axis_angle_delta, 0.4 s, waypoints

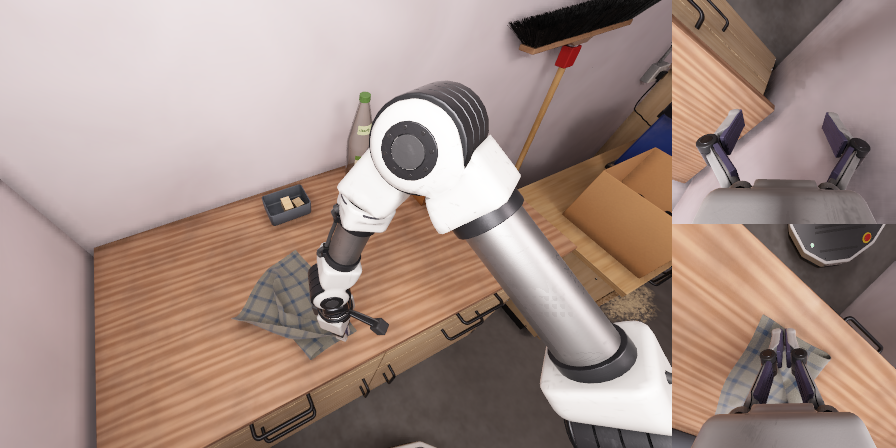R 422 -346 41, -15 2 -99, 7 100 1, 3. L 661 96 148, 0 0 -100, 0 100 0, 96. Camera 370 -128 744, 19 -57 -80, -95 -33 1

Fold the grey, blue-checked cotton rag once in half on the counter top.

right position: -1.2 -1.4 -1.8; rotation: -0.37 0.21 0.91 1.3; gripper: 2.6
left position: 0.0 0.0 0.0; rotation: -0.87 -0.48 -0.09 0.1
